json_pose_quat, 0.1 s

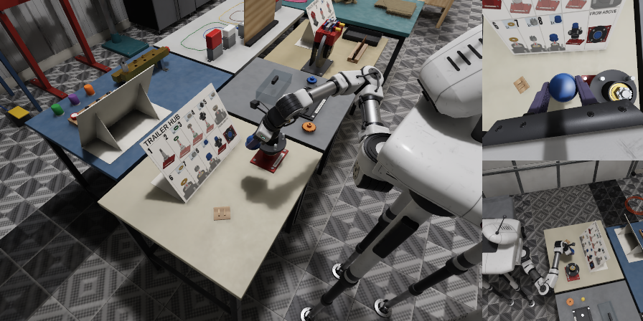R 643 102 214, 47 19 -86, 37 -93 0, 48. Base. Camera 192 643 944, 44 -47 -77, -73 -68 0
{"arm": {"position": [0.643, 0.102, 0.214], "rotation": [0.049, -0.948, -0.184, -0.256], "gripper": 0.048}, "base": [0.000, 0.000, 0.000]}

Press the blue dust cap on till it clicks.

{"arm": {"position": [0.648, 0.042, 0.220], "rotation": [0.048, -0.948, -0.183, -0.256], "gripper": 0.035}}
